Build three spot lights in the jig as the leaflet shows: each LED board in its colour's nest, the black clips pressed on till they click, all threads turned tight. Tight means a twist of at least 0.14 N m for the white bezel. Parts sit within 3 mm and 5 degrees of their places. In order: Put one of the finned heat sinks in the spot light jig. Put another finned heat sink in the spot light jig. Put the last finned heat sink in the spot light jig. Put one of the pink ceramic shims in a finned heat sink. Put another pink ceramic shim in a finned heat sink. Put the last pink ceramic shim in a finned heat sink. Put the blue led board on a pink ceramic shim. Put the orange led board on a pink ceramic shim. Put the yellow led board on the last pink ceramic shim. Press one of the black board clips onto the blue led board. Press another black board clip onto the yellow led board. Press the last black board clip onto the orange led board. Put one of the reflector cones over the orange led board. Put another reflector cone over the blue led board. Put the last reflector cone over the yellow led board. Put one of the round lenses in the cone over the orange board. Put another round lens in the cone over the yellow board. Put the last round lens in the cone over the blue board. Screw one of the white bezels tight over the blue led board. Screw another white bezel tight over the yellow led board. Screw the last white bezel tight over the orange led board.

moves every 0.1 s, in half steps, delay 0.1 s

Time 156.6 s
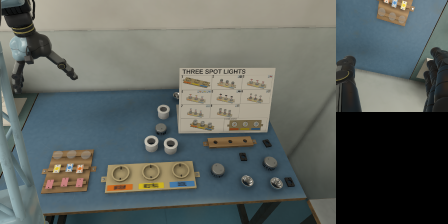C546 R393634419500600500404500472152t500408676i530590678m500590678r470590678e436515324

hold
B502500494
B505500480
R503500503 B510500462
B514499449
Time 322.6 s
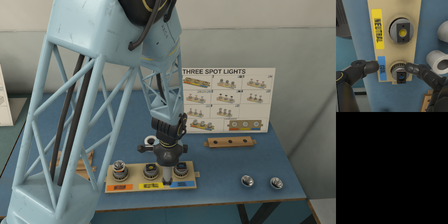C546 R505698368499600502502498600049t500462659i530625657m500535661r470622660e487520331

R626510492500520498500r500501499
R626510492500520498500r500501499
R626510490500520500500
R626508492500520500500
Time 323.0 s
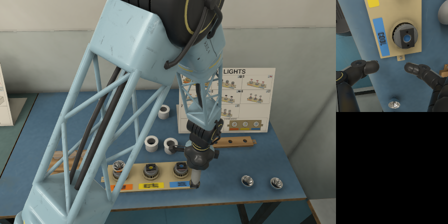C546 R532700366499600501517499598049t500462659i530625657m500535661r470623658e501525329

R626508490499520498500
R626508490499522498500
R624510492500520498500
R612512491500518498500
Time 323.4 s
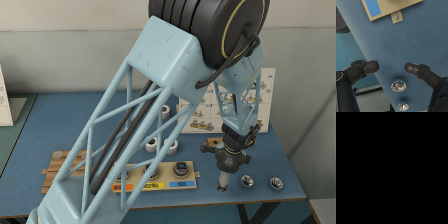C546 R558702365500600500532500595049t500462659i530625657m500535661r470623658e514532327

R595512493500516498500
R566512498500512498500
R546514497
R523514500500502498500
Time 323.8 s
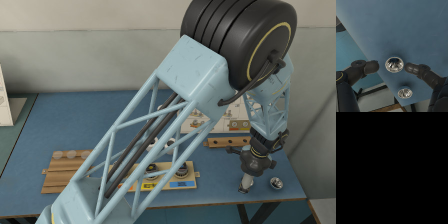C546 R577704364500600500543500590049t500462659i530625657m500535661r470623658e523539327

R506510500
hold
R498502500500500500500
hold
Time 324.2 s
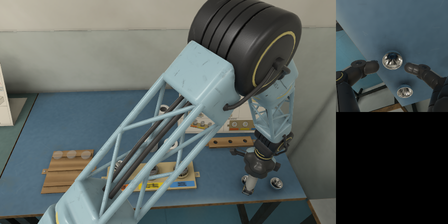C546 R580707363500600500543500590049t500462659i530625657m500535661r470623658e526542327

hold
R498504501
R497512503
R499522504
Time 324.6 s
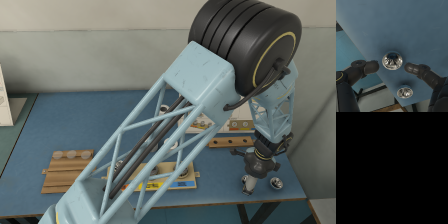C546 R580707363500600500544500590049t500462659i530625657m500535661r470623658e526542327

R500526502
R500522500
R500514500
hold
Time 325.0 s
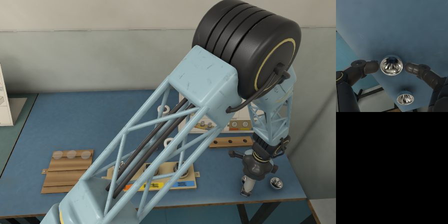C546 R580712364500600500544500590049t500462659i530625657m500535661r470623658e528545329

hold
R498500500
hold
hold
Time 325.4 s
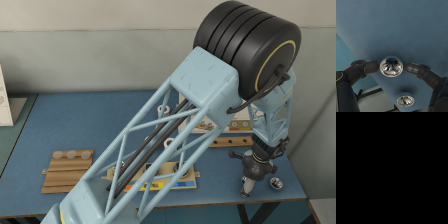C546 R580712364500600500544500590049t500462659i530625657m500535661r470623658e528546329

hold
Rt500504499m500497499
Rt500505499m500495499
hold
Rm500496499
Rt500498500i500499501m500498499r500501499
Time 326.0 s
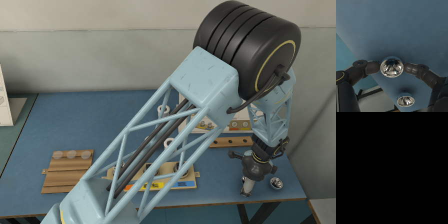C546 R580713364500600500544500590043t500466658i530625657m500532661r470623658e528546329

Rt500500499i500496504m500495498r500499501
Rt500502499i500493506m500492497r500494505
Rt500504499i500493506r500491507
Rt500504498i500492506r500491507
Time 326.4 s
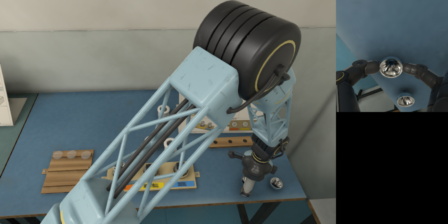C546 R580713364500600500544500590041t500465658i530620661m500529659r470620661e528546329

Rt500505498i500492506r500492506
Rt500506498i500492506m500492498r500492505
Ri500492505r500492505
Ri500492505r500493505
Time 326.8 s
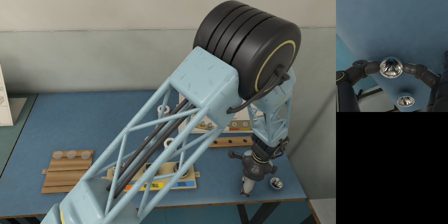C546 R580713364500600500544500590040t500466658i530611668m500529659r470609669e528546329

R500496500i500493504r500492504
R500490500i500492504r500495503
R500482500r500499500
R500478500i500494503r500498501
